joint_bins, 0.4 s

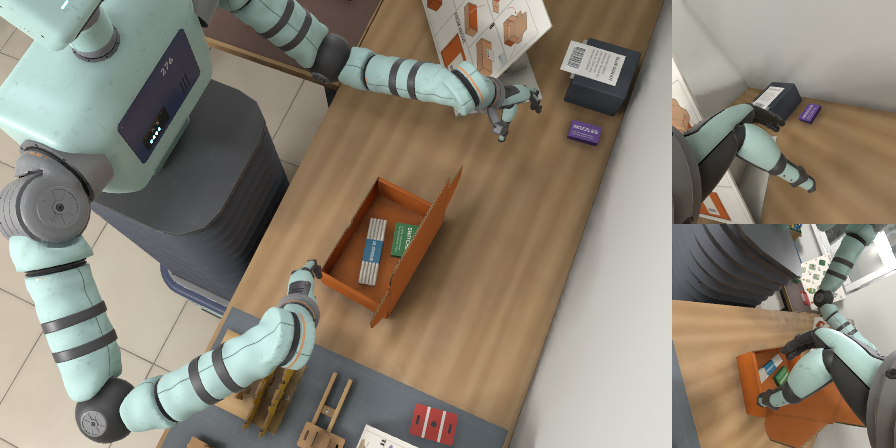R joints 43 53 -33 110 127 -97 -41, 409 -153 197, 17 9 -98, -48 88 0, 63, tips 13 2 105, 17 77 106, 3 77 106. L joints 35 12 5 83 10 -98 101, 605 338 119, 30 -9 -95, -41 -91 -4, 80, tips 13 7 104, 18 -86 105, 4 -86 106. Torso joints 265. Base. Camera 632 -309 1212, -23 27 -94, 90 43 -9

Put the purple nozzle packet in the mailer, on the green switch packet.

128 128 128 128 128 128 128 199 128 128 128 128 128 128 128 128 128 155 129 139 71 94 146 179 255 128 128 128 128 128 128 128 128 128 128 128 128 128
